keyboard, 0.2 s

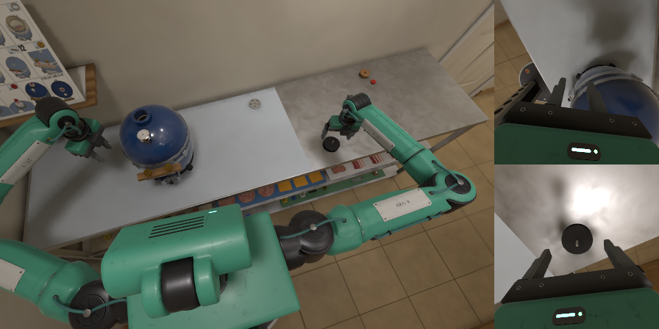R 378 866 526, -1 100 0, 100 1 -4, 100. L -490 689 359, -1 100 -1, 21 1 98, 40. Base. Camera 940, -1 91 41, 100 1 0

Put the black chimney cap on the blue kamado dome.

R> f16 s2
